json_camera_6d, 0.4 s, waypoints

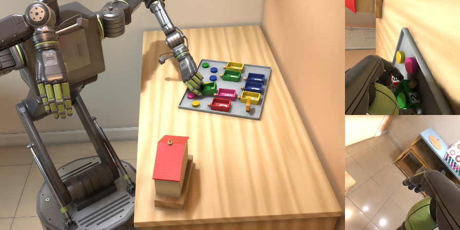R -286 -40 1123, 4 79 61, 28 58 -77, 96, tips 15 -12 123, 21 106 124, 4 106 125, -13 107 122, -28 104 102. L 115 -110 1731, 69 64 35, 18 -61 77, 37, tips 15 -11 124, 15 -82 126, 6 -44 74, -10 -40 66, -21 -39 60. Base. Camera 1000, -4 -79 -61
{"right": {"position": [-0.286, -0.040, 1.123], "rotation": [0.959, -0.202, 0.199, 0.281, 0.578, -0.766], "gripper": 0.096, "thumb": [0.015, -0.012, 0.123], "index": [0.021, 0.106, 0.124], "middle": [0.004, 0.106, 0.125], "ring": [-0.013, 0.107, 0.122], "little": [-0.028, 0.104, 0.102]}, "left": {"position": [0.115, -0.110, 1.731], "rotation": [-0.704, 0.465, 0.536, 0.178, -0.615, 0.768], "gripper": 0.037, "thumb": [0.015, -0.011, 0.124], "index": [0.015, -0.082, 0.126], "middle": [0.006, -0.044, 0.074], "ring": [-0.010, -0.040, 0.066], "little": [-0.021, -0.039, 0.060]}, "base": [0.000, 0.000, 0.000]}

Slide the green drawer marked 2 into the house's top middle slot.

{"right": {"position": [-0.286, -0.040, 1.123], "rotation": [0.959, -0.203, 0.199, 0.281, 0.579, -0.765], "gripper": 0.096, "thumb": [0.015, -0.012, 0.123], "index": [0.021, 0.106, 0.124], "middle": [0.004, 0.106, 0.125], "ring": [-0.013, 0.107, 0.122], "little": [-0.028, 0.104, 0.102]}, "left": {"position": [0.110, -0.131, 1.718], "rotation": [-0.717, 0.451, 0.531, 0.187, -0.609, 0.770], "gripper": 0.037, "thumb": [0.015, -0.012, 0.124], "index": [0.015, -0.082, 0.125], "middle": [0.006, -0.044, 0.074], "ring": [-0.010, -0.040, 0.065], "little": [-0.021, -0.039, 0.059]}, "base": [0.000, 0.000, 0.000]}
